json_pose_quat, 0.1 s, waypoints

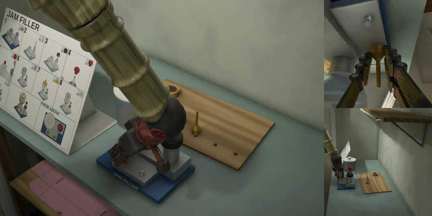R 619 5 68, -7 60 -80, -99 -12 0, 25. Camera 282 -686 810, 44 66 -62, 83 -55 0
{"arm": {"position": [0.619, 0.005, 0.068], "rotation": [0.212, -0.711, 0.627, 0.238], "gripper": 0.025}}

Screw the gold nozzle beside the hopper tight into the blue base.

{"arm": {"position": [0.617, 0.005, 0.068], "rotation": [0.254, -0.578, 0.751, 0.194], "gripper": 0.018}}
